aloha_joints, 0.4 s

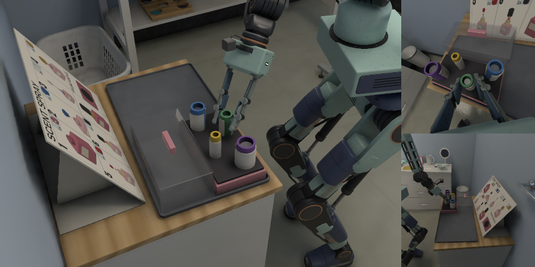R joints -48 23 -36 145 -61 -36 -144, 415 194 86, 40 45 -80, 74 -67 0, 34. Torso joints 332. Camera 560 975 803, -7 -72 -69, -99 13 -3
[-0.834, 0.404, -0.628, 2.523, -1.069, -0.623, -2.513, 0.24, 0.332]

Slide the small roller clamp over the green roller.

[-0.834, 0.420, -0.627, 2.524, -1.051, -0.636, -2.528, 0.22, 0.332]
